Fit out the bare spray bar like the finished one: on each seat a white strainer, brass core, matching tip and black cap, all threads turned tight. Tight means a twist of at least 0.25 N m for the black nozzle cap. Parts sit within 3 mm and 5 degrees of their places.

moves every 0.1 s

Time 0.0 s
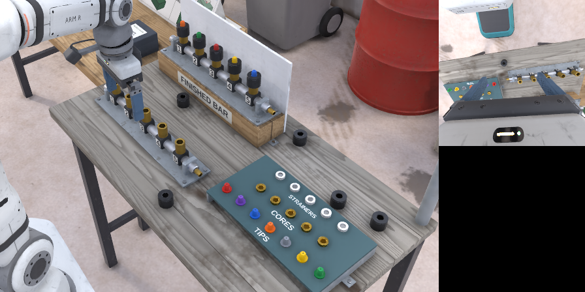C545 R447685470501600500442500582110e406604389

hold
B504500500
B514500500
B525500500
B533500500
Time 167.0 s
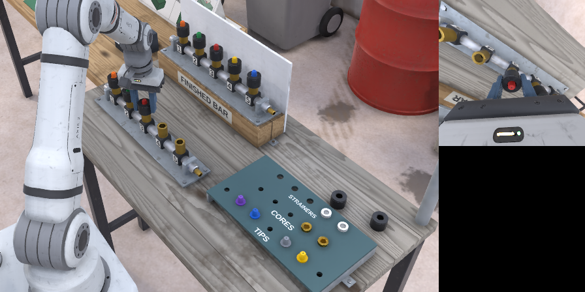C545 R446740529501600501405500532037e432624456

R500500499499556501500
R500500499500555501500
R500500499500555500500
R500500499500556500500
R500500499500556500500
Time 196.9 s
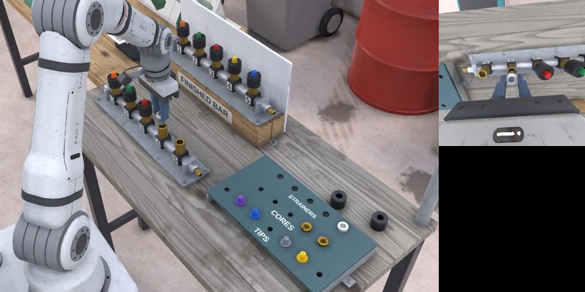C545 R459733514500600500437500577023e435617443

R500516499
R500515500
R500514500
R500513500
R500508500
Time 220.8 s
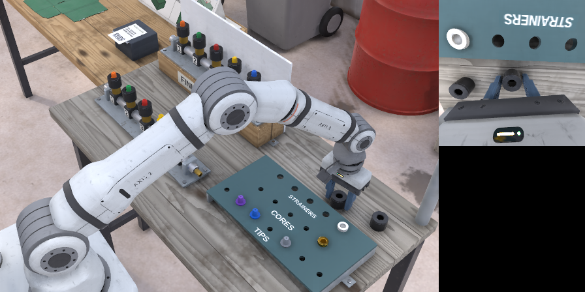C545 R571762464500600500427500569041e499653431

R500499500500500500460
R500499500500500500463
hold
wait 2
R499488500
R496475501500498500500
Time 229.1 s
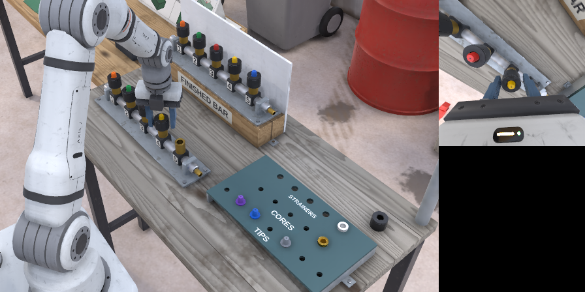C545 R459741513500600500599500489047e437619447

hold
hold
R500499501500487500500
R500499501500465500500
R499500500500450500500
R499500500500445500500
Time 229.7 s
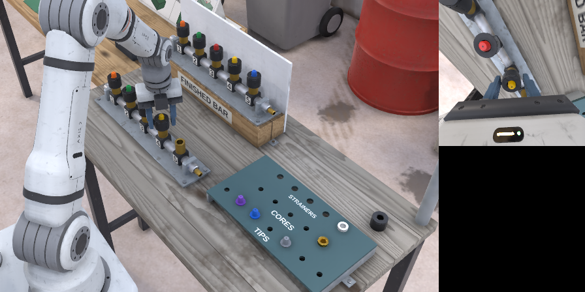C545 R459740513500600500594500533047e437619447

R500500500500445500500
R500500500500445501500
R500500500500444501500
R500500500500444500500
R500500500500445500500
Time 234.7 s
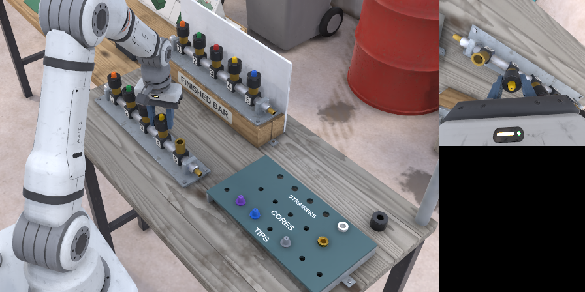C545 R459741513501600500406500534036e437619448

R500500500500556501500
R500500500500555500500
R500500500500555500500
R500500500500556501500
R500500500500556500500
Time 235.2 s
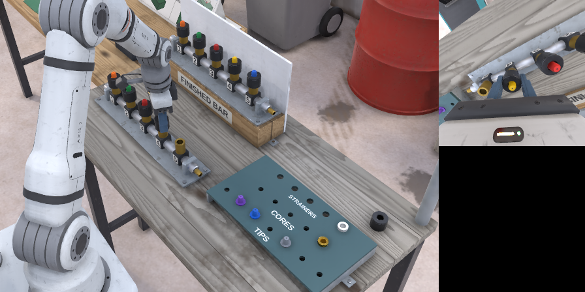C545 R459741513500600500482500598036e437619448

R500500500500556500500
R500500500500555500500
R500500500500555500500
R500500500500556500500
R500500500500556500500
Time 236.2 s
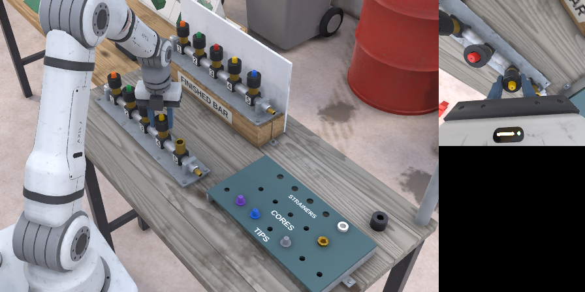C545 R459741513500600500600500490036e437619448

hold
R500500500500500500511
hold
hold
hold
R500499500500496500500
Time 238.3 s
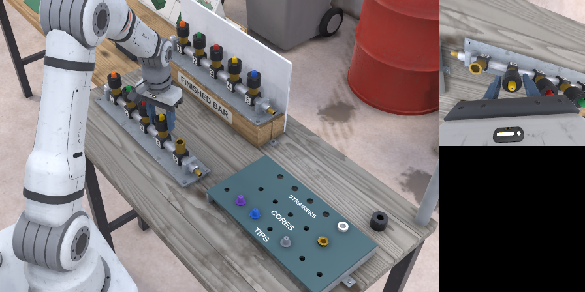C545 R459741513500600500408500539047e437619448

R500500500500445500500
R500500500500445500500
R500499500500445500500
R500499500500444500500
R500500500500444500500
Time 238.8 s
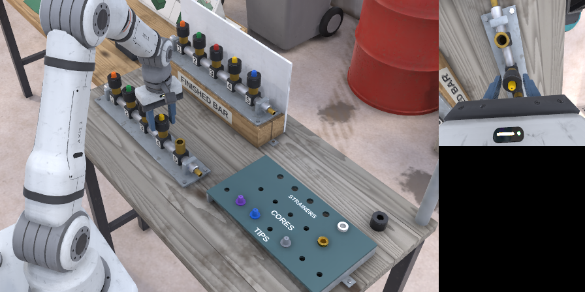C545 R459741513500600500420500440047e437619448

R500500500500445500500
R500500500501445500500
R500500500501445500500
R500500499500444500500
R500500500500444500500
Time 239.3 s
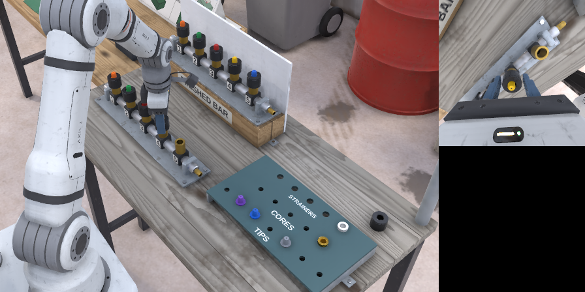C545 R459741513500600500511500401047e437619448

R500500500500445500500
R500499500500445500500
R499499500500448500500
R500500500500468500500
R500500500500489501500
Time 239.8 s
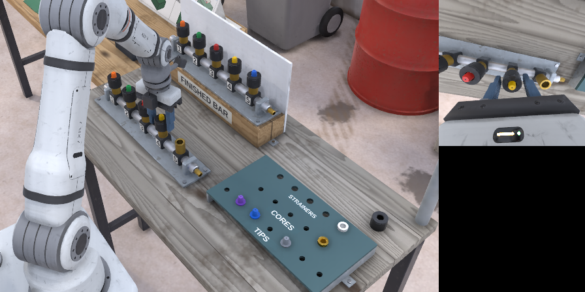C545 R459741513500600500585499447047e437619448

hold
R500500500500500500460
R500500499500500500460
R500500499500500500460
R500500500500500500463
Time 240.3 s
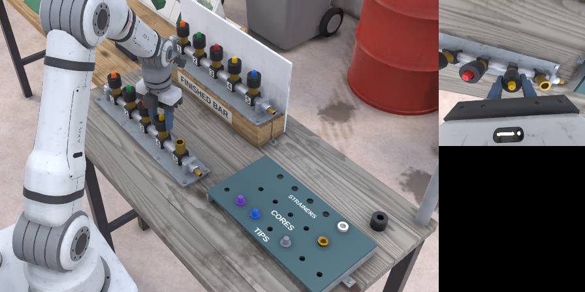C545 R459741513500600500586500448037e437620448

R500500500500504500500
R500500500500523500500
R500500500500544500500
R500500500500554499500
R500500500500555499500
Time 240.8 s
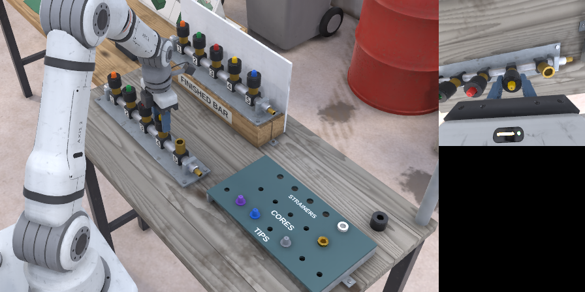C545 R459741513500600500546500411037e437619448

R500500500500555499500
R500500500499556500500
R500500500499556500500
R500500500499555500500
R500500500499555500500
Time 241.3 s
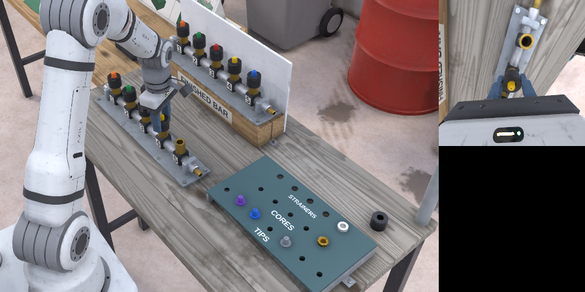C545 R459741513500600501447501415037e437619448

R500500500499556500500
R500500500499556500500
R500500500499555500500
R500500500499555501500
R500500500499556501500
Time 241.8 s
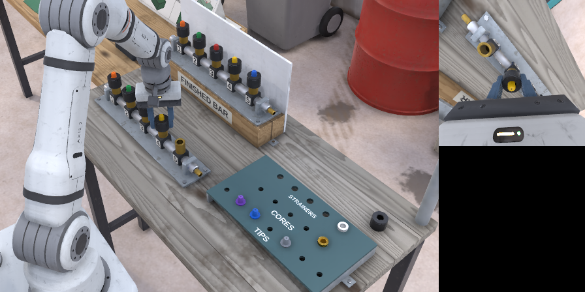C545 R459741513501600501400501503037e437619448

R500500500499556501500
R500500500499556501500
R500500500500556501500
R500500500500555500500
R500500500500555500500
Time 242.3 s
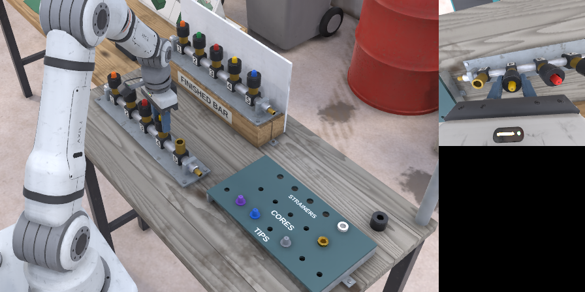C545 R459741513500600500453500588037e437620448

R500500500500556500500
R500500500500556500500
R500500500500555500500
R500500500500555500500
R500500500500556500500
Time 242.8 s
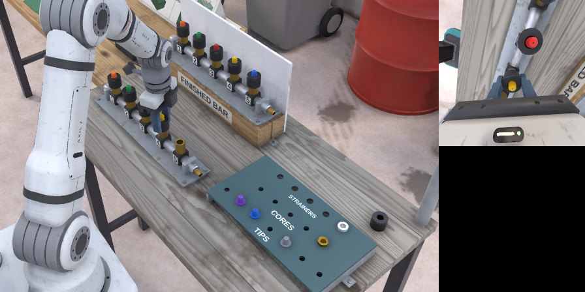C545 R459741513500600500552500585037e437620448

R500500500500556500500
R500500500500555500500
R500500500499555500500
R500500500499552500500
R500500500500533500500
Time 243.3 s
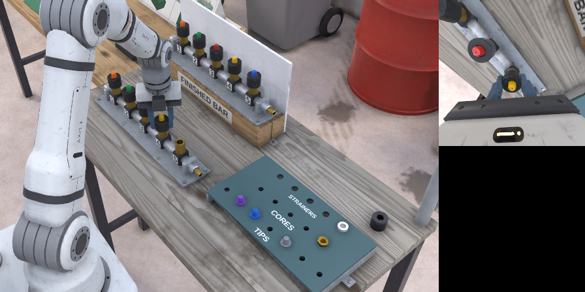C545 R459741513500600500600500500037e437620448

hold
hold
hold
R500500500500500500510
hold
hold
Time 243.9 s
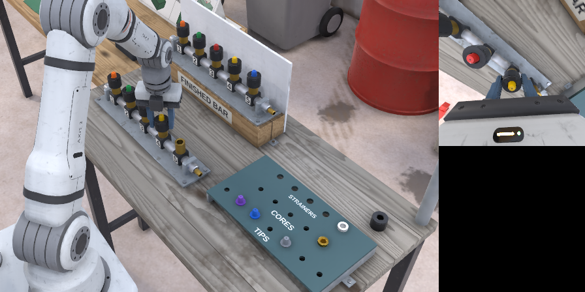C545 R459741513500600500599500490044e437620448

hold
hold
hold
R500499500500488500500
R500499500500467500500
R500500500500452500500
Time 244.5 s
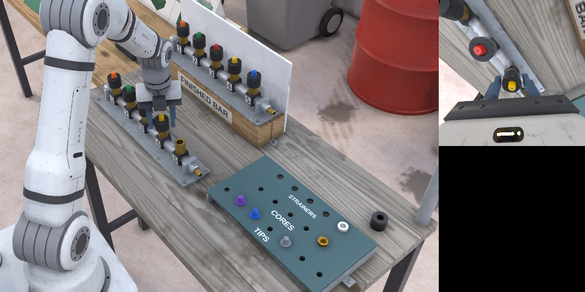C545 R459741513500600500598500522047e437620448

R500500500500447500500
R500500500500446500500
R500500500500447500500
R500500499500447500500
R500500500500446501500
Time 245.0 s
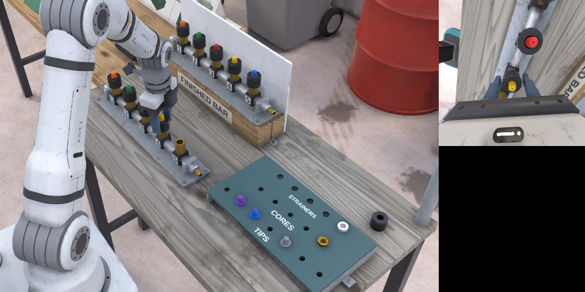C545 R459742513500600500534500594047e437620448

R500499500500446501500
R500500500500447500500
R500500500500447500500
R500500500500447500500
R500500500500459500500
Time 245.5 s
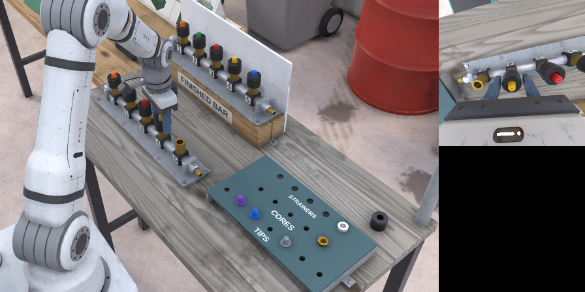C545 R459742513500600500441500580047e437620448

R500500499500480500500
hold
R500499500
R500499500500500500460
R500500500500500500460
R500500500500500500460
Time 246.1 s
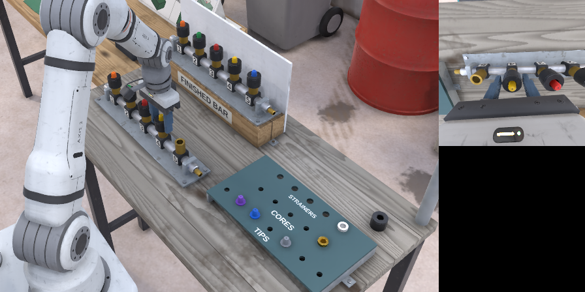C545 R459741513500600500433500574041e437620448

R500500500500500500460
hold
hold
R500500500500511500500
R500500500500530500500
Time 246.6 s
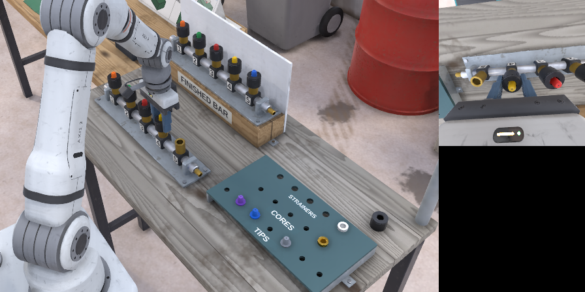C545 R459741513500600500443500582037e437620448

R500500500500543500500
R500500500500547500500
R500500500500547500500
R500500500500548500500
R500500500500548500500
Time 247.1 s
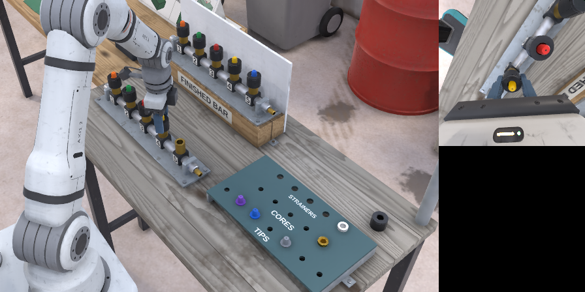C545 R459742513500600500527500596037e437620448

R500500500499547500500
R500500500499542500500
R500500500499533500500
R500500500499524500500
R500500500499518500500
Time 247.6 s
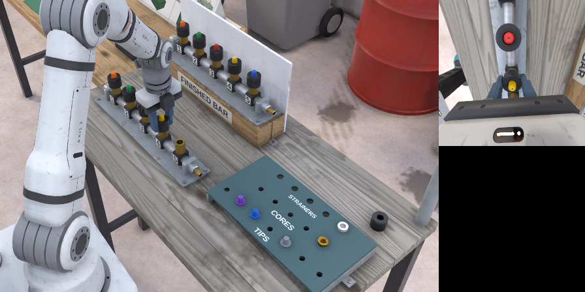C545 R459742513500600500578500563037e437620448

R500500500499513500500
hold
hold
R500500500500503500510
hold
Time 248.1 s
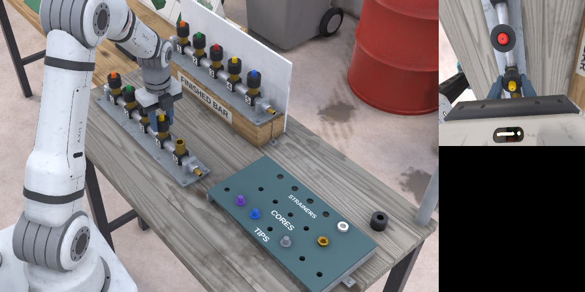C545 R459742513500600500582500557037e437620448

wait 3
R500499500500500500500
hold
R500500500
hold
hold
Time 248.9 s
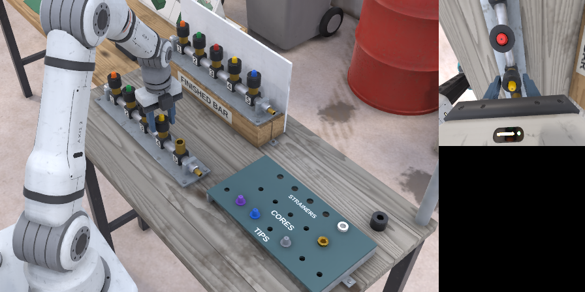C545 R459742513500600500583500556047e437620448

hold
R500487500
R500475500500500500487
R503468497
R508471494500499500500
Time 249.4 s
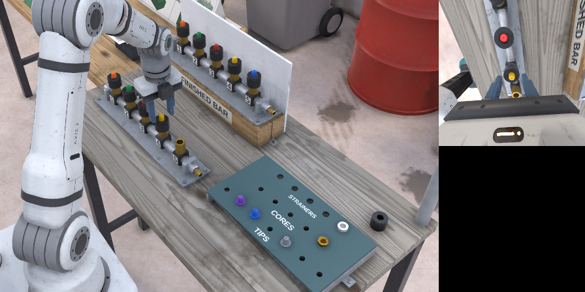C545 R460731513500600500583500556038e436617443

R521482486500497500500
R533494477500494500500
R540502471500489501500
R542504470500485500500
R543506470500481500500
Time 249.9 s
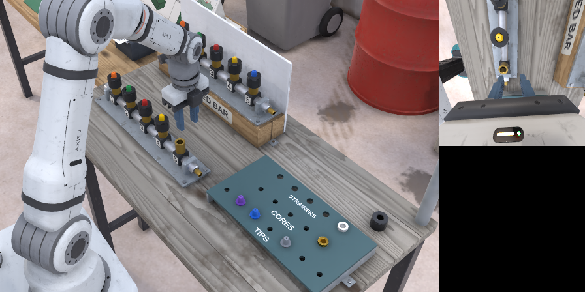C545 R479729499500600501570500571034e441614435

R544506469500477500500
R544506469500476499500
R543506469500476499500
R543506470499476499500
R544506470499476499500
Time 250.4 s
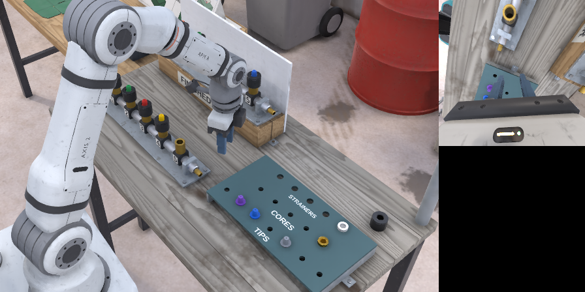C545 R503733483500600500533500595034e451615431

R544507470500475500500
R543506469500475500500
R544506470500476499500
R543506470500476499500
R544506470500476499500
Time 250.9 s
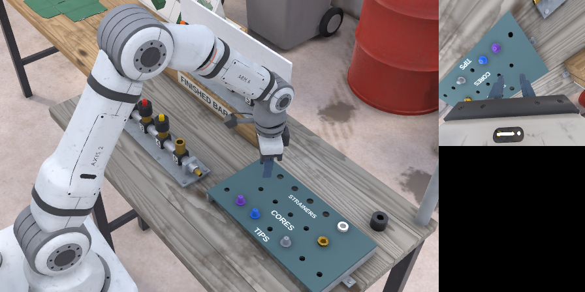C545 R527736466500600500487500599034e464619426

R544506469500476500500
R543506469500476500500
R543506470500476499500
R543506470500478499500
R544507470500481499500
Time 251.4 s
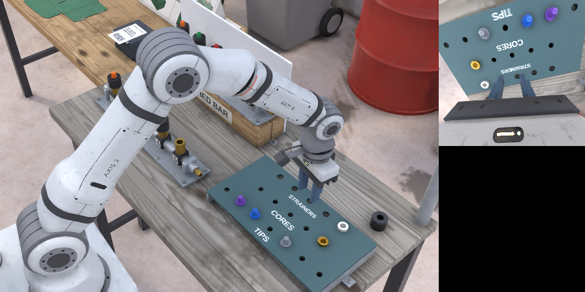C545 R551740450499600501447499585034e479627421

R544508470500486499500
R541508471499490500500
R532510477499495500500
R521512485500498499500
R510508493
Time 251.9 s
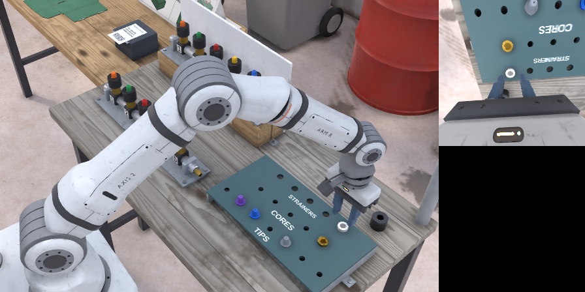C545 R568745438500600500436499577034e491637416

hold
hold
hold
hold
R500509500
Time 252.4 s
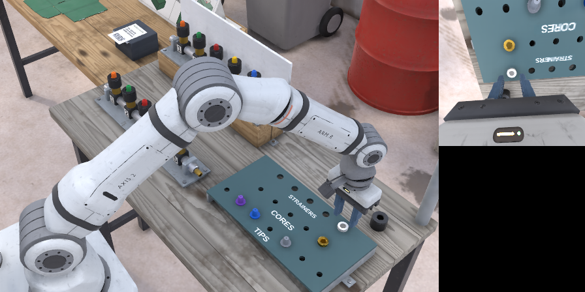C545 R568746438500600500436500577034e492637416

R499517499
R499519499
R500515500
R500508500
hold
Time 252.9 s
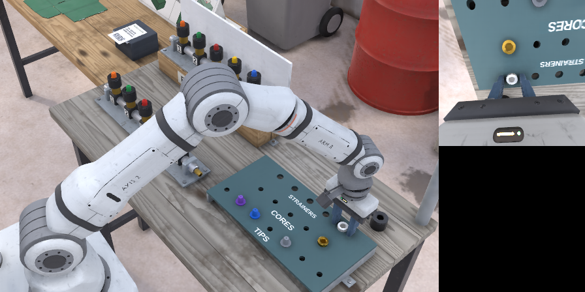C545 R568753437500600500436500577034e495641417

hold
R500500500500500500466
hold
hold
hold
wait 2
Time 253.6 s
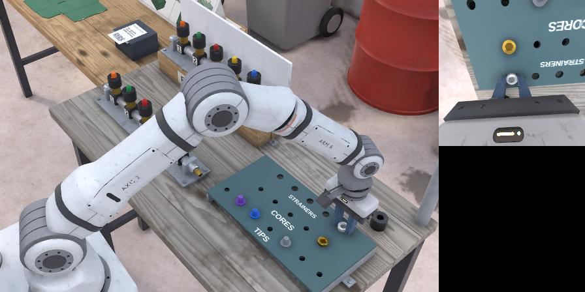C545 R568753437500600500436500577023e495641417

R500489500
R499478500
R497472502
R492473505
R479478513
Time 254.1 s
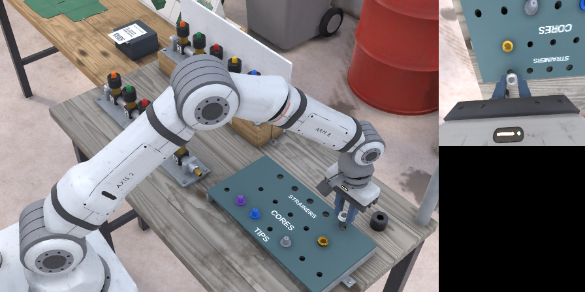C545 R567743438500600500436500577023e490635416

R465483521
R457487527
R454491529
R454492529
R453492529
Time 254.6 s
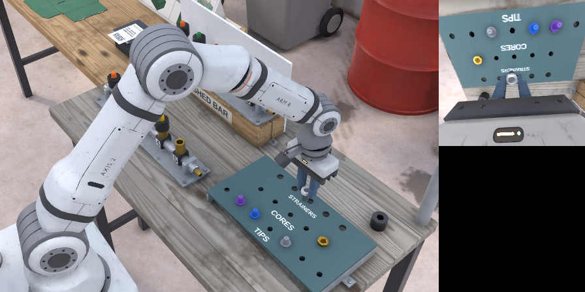C545 R544736452501600500436500577023e474624421

R453491529
R453492529
R454492530
R454492530
R453492529
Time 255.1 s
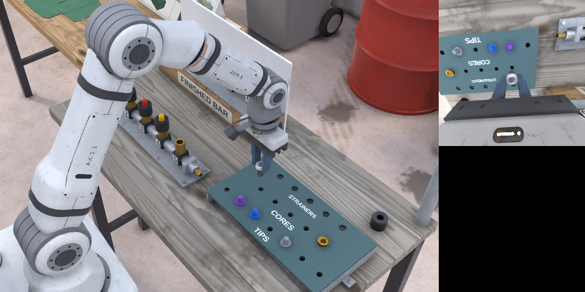C545 R519732468501600500436500577023e459616425

R453492529500500501500
R454491529
R454491530
R454492529
R454492529
